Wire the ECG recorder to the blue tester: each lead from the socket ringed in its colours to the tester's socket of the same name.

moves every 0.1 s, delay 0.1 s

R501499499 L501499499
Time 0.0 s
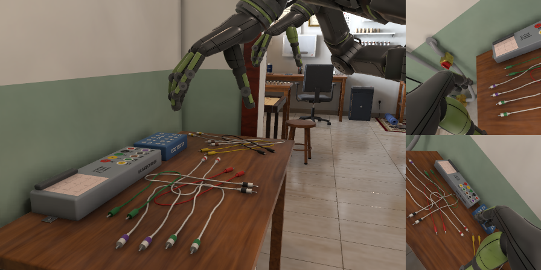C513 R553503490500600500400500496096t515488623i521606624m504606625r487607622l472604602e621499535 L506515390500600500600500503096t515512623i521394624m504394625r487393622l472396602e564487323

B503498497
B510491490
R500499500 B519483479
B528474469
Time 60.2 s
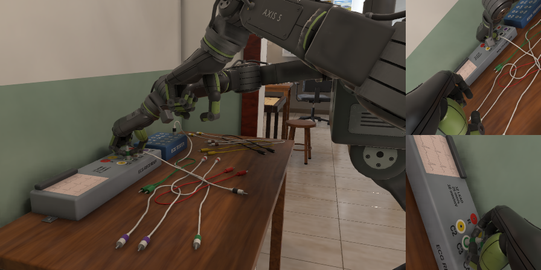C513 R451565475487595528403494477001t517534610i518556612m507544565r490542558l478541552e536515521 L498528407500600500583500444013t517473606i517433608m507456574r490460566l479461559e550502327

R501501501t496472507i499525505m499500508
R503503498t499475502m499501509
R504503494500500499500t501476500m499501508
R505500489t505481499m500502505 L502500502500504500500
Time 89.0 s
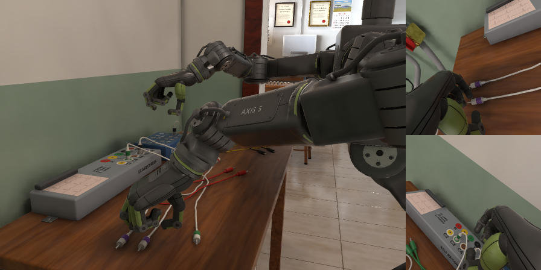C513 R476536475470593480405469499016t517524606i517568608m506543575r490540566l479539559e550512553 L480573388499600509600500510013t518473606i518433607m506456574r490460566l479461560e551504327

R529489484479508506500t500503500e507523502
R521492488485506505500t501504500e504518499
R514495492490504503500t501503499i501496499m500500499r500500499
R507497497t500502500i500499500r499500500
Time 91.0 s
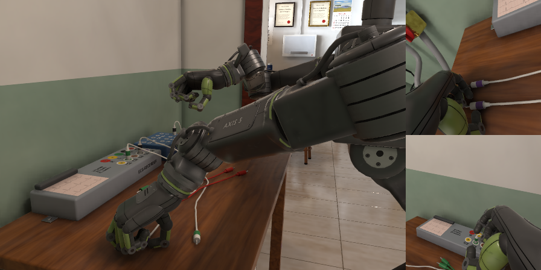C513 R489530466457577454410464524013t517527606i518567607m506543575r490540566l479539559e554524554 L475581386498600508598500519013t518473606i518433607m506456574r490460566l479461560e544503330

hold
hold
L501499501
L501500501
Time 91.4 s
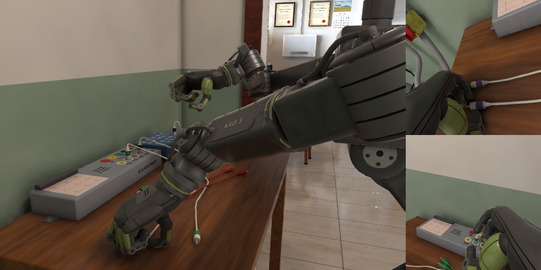C513 R489530466457577454410464524013t517527606i518567607m506543575r490540566l479539559e554524554 L475581386498600508598500519013t518473606i518433607m506456574r490460566l479461560e544503330

L501501501
L501501500t499500500
hold
Lt499495501i500504501
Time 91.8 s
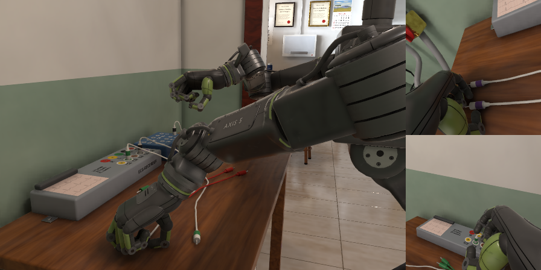C513 R489530467457577454410464524013t517527606i518567607m506543575r490540566l479539559e554524554 L475581386498600508598500519013t518473606i518433607m506456574r490460566l479461560e544503330

hold
Lt500496500i500504500
L502501500t501498500i501505500
Li501505500
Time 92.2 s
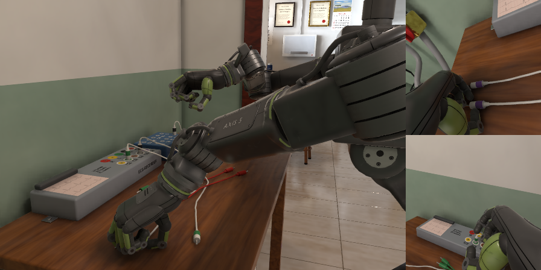C513 R489530466457577454410464524013t517527606i518567607m506543575r490540566l479539559e554524554 L475581386498600508598500519007t517469606i518437608m506457574r490460566l479461560e544503330

Lt500501500i500505500
Lt500503500i500505500
L502500501t500501500i499500500
Lt500497499i500502499m500500499l500500499
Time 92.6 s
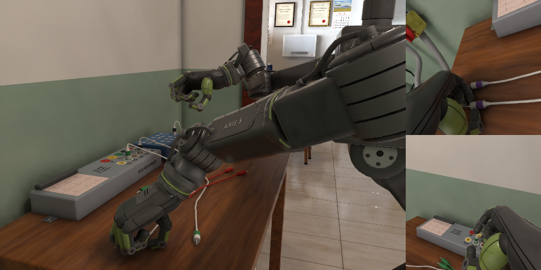C513 R489530466457577454410464524013t517527606i518567607m506543575r490540566l479539559e554524554 L475581386498600508598500519005t517470606i518442607m506457574r490460566l479461560e544503330

Lt501492497i501505497m500500497r500500497l500500497
Lt501490496i502508496
L501500500m500500497r500500497l501500497
L501500500i501508497m500500497r500500497l501499498
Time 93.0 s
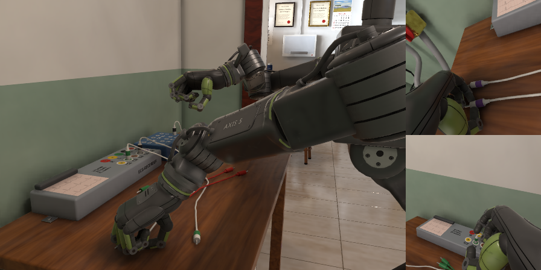C513 R489530466457577454410464524013t517527606i518567607m506543575r490540566l479539559e554524554 L475581386498600508598500519001t518466605i519443606m506456571r490460563l479461557e544503330

Lt501492497m500500497r500500497l501499498
Lm500500497r500500497l500500498
L501501500m500500497r500500497l500500498
hold
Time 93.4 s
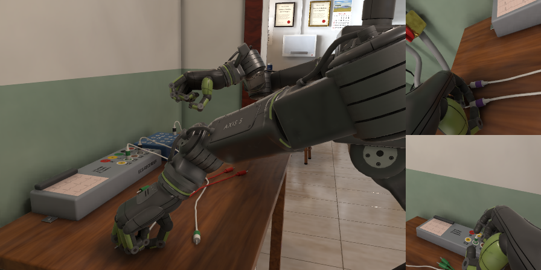C513 R489530467457577454410464524013t517527606i518567607m506543575r490540566l479539559e554524554 L475581386498600508598500519001t518466606i519443607m506456567r491460560l479460554e544503330

Lm500500497r499499498l500499498
L501500500
hold
Lm500499499r500499499l500499499
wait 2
Rt500494500i499506500 L501498500m500499499r500498499
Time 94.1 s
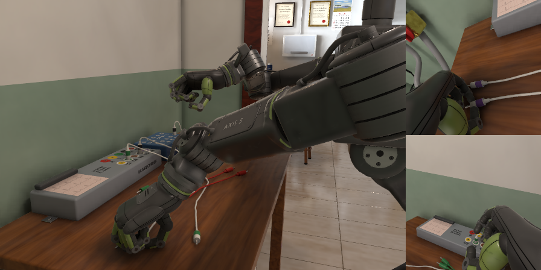C513 R489530466457577454410464524013t517527606i518567607m506543575r490540566l479539559e554524554 L475581386498600508598500519001t518466606i519443607m506456563r490459557l478458551e544503330

L501494500
Rt499495500 L501488502501500500500
L501481504501501499500
L501475511503504497500t500491496i502510495
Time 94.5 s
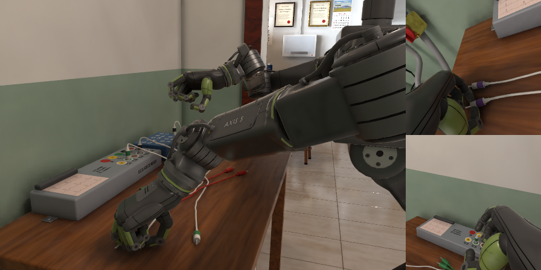C513 R489530466457577454410464524021t517522606i517572607m506543575r490540566l479539559e554524554 L475579386499600509598500519001t518465606i519443607m506455562r490457556l478458551e545504329

L502471520506507495500
L502468531510511491500
L502468540512515488500
L502471547514517486500
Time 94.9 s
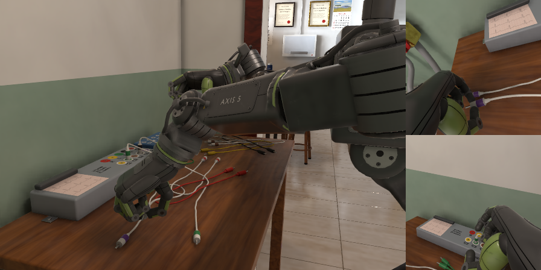C513 R489530466457577454410464524022t516521606i517573607m506543575r490540566l479539559e554524554 L476568394508598517599491508001t518465606i519444608m506455562r490457556l478458551e545502329

L502477550514518484500
L503483553514519483500
R501499500 L503489554513519482500
R500501497 L503491553511519481500
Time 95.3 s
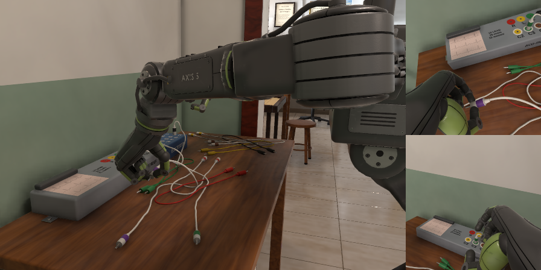C513 R489530466457577454410464524022t516521606i517573607m506543575r490540566l479539559e554524554 L478558415536589529593470478001t518465606i519444608m506455562r490457556l478458551e532497337

R499504493500500501500 L503491551510518481500
R497508487 L503489549509517482500
R495512481500500501500 L504487547507516483500
R494514479500500502500 L504487542505514485500
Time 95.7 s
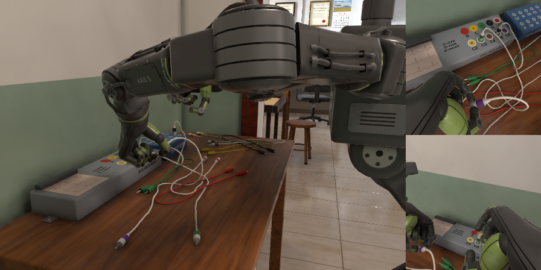C513 R488532463456577454410463524022t516521606i517573607m506543575r490540566l479539559e552526551 L480553437566570527571452449001t518465606i519444608m506455562r490457556l478458551e514496354

R494513480e492508483 L504488535504511487500e477503541
R496510485 L503491525503508491500
R498505490 L502494515502505494500
R501502495 L502497507
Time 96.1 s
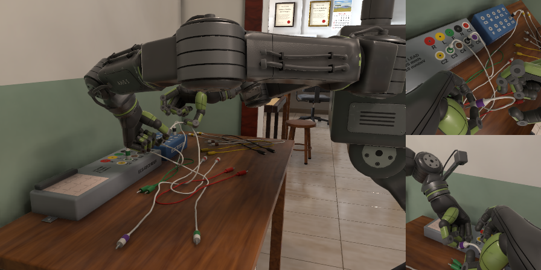C513 R485538455455576454411462524022t516521606i517573607m506543575r490540566l479539559e549530544 L481548452582554517551443435001t518465606i519444608m506455562r490457556l478458551e504498371

hold
R501499501
hold
hold
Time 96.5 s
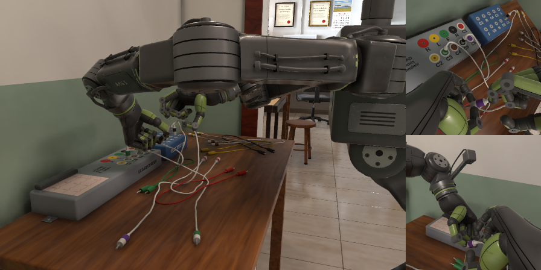C513 R485539453455576454411462524022t516521606i517573607m506543575r490540566l479539559e548530543 L482547453584552516548443434001t518465606i519444608m506455562r490457556l478458551e503498373

hold
L501499500
hold
L501499500
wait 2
R499501502t501505500i501495500
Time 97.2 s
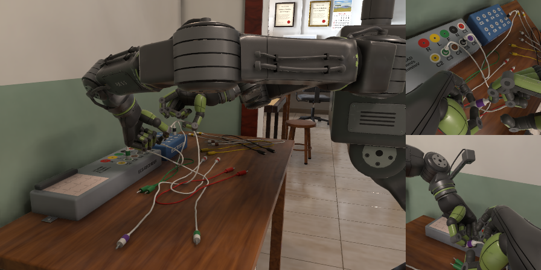C513 R485539454455576454411462524022t516521606i517573607m506543575r490540566l479539559e548530543 L481548453584552516548443434001t518465606i519444608m506455562r490457556l478458551e503499373

R495505503500499499500
R492509504i500495500
R491510504500499498500t500502500i500497500
R492509502501499499500
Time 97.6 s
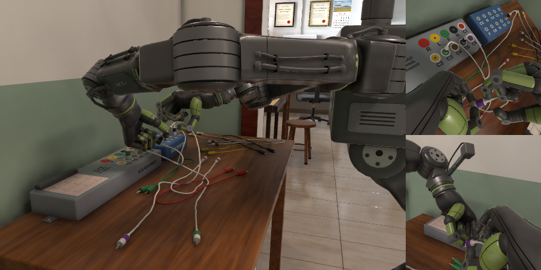C513 R482542455456577454410463523014t517526606i517567607m506543574r490540566l479539559e549531543 L481548453584552516548442434001t518465606i519444608m506455562r490457556l478458551e503499373

R495507498t500502500
R497505497500499500500t500500499i500498499m500500499r500500499
R499503497t500505498i501493498m500500498r500500497l500501498 L501499500
R500501499t500501500i500498500m500501500r500500499l500501500
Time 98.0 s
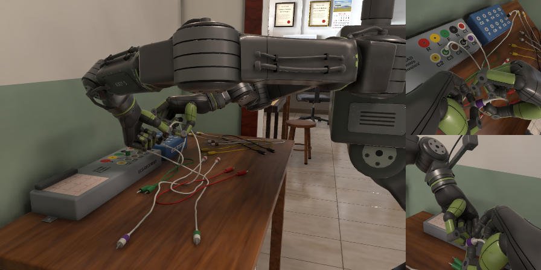C513 R479545454458578453409464521012t517527606i518565607m506543573r490540566l479539559e549532543 L481548453584552516548443434001t518465606i519444608m506455562r490457556l478458551e503499373

Rt501506499i501495499m500500499r500500498l500501499
Rt500499501i499504501m500500502r500500502l500500501
Rt500498501m500500503
Ri500497501
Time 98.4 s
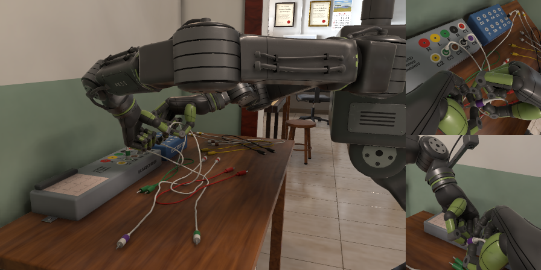C513 R479545454458578453409464521008t517530606i518563607m507543572r490540565l479539559e549532542 L481548453584552516548443434001t518465606i519444608m506455562r490457556l478458551e503499373

Ri500496501m500501502
Ri500495500 Lt501492497i502510494
Ri500495500m500500501
hold
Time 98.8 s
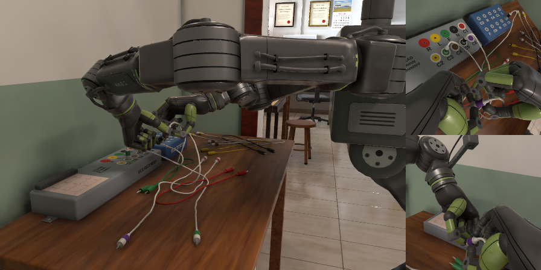C513 R479545454458578453409464521008t517528607i518560608m507544574r490540566l479539559e549532542 L481548453584552516548442434001t518465606i519444608m506455562r490457556l478458551e503499373

Ri500495500
Ri500495500
Ri501495500
Ri501495499
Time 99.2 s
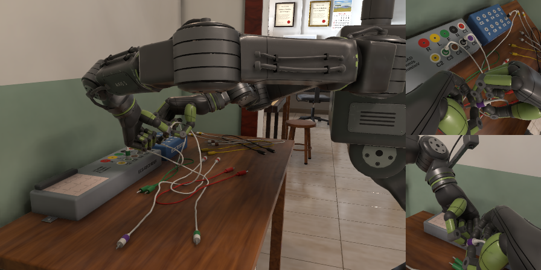C513 R479545454458578453409464521005t517528607i519554608m507543574r490540566l479539559e549532542 L481548453584552516548443434002t518466606i519444608m506455562r490457556l478458551e503499373

Rt501508497i501494496m500500498r500500499
Rt502516493i503489491m500500497r500500497l500500497
Rt502521489i504484486m500500497l501500497
Rt502520489i504481485m500500497r500500497
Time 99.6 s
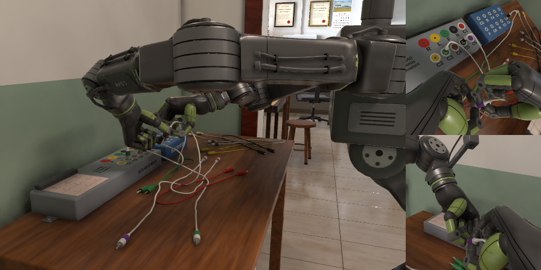C513 R479545454458578453409464521002t518532606i519554609m507543572r490540564l478539558e549532542 L481548453584552516548443434002t518466606i519444608m506455562r490457556l478458551e503499373

Rt502519489i505479485m500500497r500500497l501501498
Rm500500497l500500498
Rt502519488i505478484m500500497r500500497l500500498
R500500500m500500497r500500497l500500498
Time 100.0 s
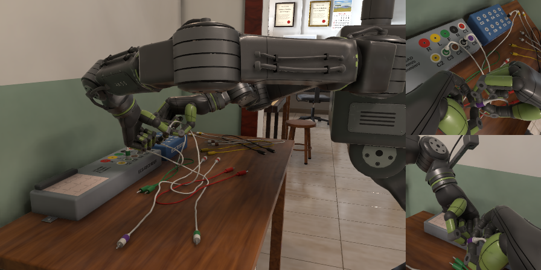C513 R479545454458578453409464521001t518533607i519555610m507543568r490540561l479540555e549532542 L481548453584552516548442434001t518466606i519444608m506455562r490457556l478458551e503499373

hold
Rt502520487i505478483m500500497r500501497l500501498
hold
hold
Rm500501498r499501499l500501499 Lt500496498i500505497
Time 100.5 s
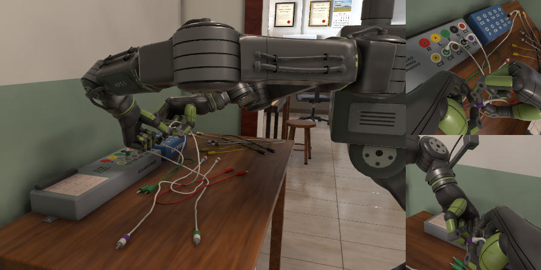C513 R479545454458578453409464521001t517533607i519555610m507543565r490541557l478541552e549532542 L481548453584552516548442434001t518466606i519444608m506455562r490457556l478458551e503499373

Lt501500500i500501500
Lt500502500i500498500
R501500500m500501499r500502499 Lt500505500i500497499
Lt500509501i500491499m500501503r500501502l500501501
Li499490499m500501506r500503503l500500503
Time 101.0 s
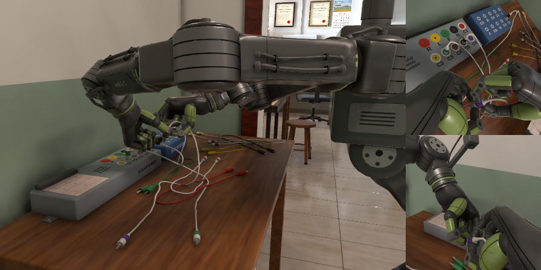C513 R479546454458578453409464521001t517534607i519555610m507545563r490542556l478542551e549532542 L481548453584552516548442434005t518468606i519441608m506455562r490457556l478458551e503499373

Lt500502500i499493500r500502506l500501503
Li499499500m500500506r500501504l501502506
Lm500500506r500500503
Lm500501505r500500502l500500503
